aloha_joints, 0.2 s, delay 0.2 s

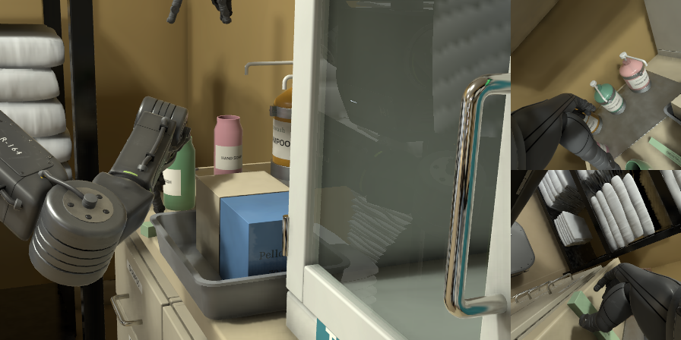R joints 43 48 -50 124 83 -68 -52, 401 -79 45, 27 12 -96, -29 96 3, 27, tips 13 12 105, 13 67 106, 5 37 62, -9 34 55, -18 33 50. L joints 145 15 -116 91 108 -69 69, 512 6 356, 0 0 -100, -100 0 0, 81, tips 13 10 103, 18 -89 104, 3 -89 105, -11 -90 102, -24 -88 86. Torso joints 683. Camera 135 -1239 433, 35 90 -26, 93 -36 2
[2.532, 0.266, -2.031, 1.597, 1.886, -1.206, 1.200, 1.00, 0.013, 0.010, 0.103, 0.018, -0.089, 0.104, 0.003, -0.089, 0.105, -0.011, -0.090, 0.102, -0.024, -0.088, 0.086, 0.744, 0.840, -0.875, 2.173, 1.447, -1.195, -0.902, 0.34, 0.013, 0.012, 0.105, 0.013, 0.067, 0.106, 0.005, 0.037, 0.062, -0.009, 0.034, 0.055, -0.018, 0.033, 0.050, 0.683]

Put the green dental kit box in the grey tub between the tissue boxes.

[2.532, 0.266, -2.031, 1.596, 1.886, -1.206, 1.200, 1.00, 0.013, 0.010, 0.103, 0.018, -0.089, 0.104, 0.003, -0.089, 0.105, -0.011, -0.090, 0.102, -0.024, -0.088, 0.086, 0.740, 0.834, -0.883, 2.168, 1.441, -1.193, -0.919, 0.34, 0.012, 0.012, 0.105, 0.013, 0.067, 0.106, 0.005, 0.037, 0.062, -0.009, 0.034, 0.055, -0.018, 0.033, 0.050, 0.683]
